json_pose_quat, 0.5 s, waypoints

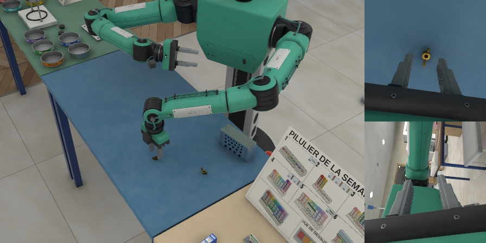R 376 -45 291, -29 96 0, 27 8 -96, 38. L 663 -46 38, -1 0 -100, 34 94 0, 38. Camera 1559 564 1187, -64 -36 -68, -50 87 1
{"right": {"position": [0.376, -0.045, 0.291], "rotation": [0.706, -0.678, -0.205, 0.002], "gripper": 0.038}, "left": {"position": [0.663, -0.046, 0.038], "rotation": [0.003, -0.175, -0.985, 0.001], "gripper": 0.038}}

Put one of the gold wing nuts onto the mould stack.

{"right": {"rotation": [0.705, -0.678, -0.205, 0.002]}, "left": {"position": [0.663, -0.044, 0.012], "rotation": [0.002, -0.175, -0.985, 0.000]}}
